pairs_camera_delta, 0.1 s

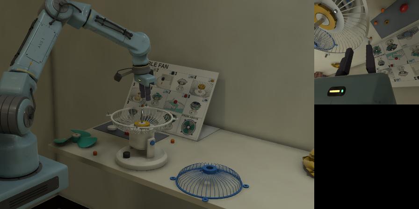R -52 -36 1810, 8 94 33, -48 -25 84, 33. Camera 735, 2 -95 -30

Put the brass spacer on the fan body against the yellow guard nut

position x=-1 y=-1 z=+11 rotation rx=-0.7 ry=-11.7 rz=-4.8
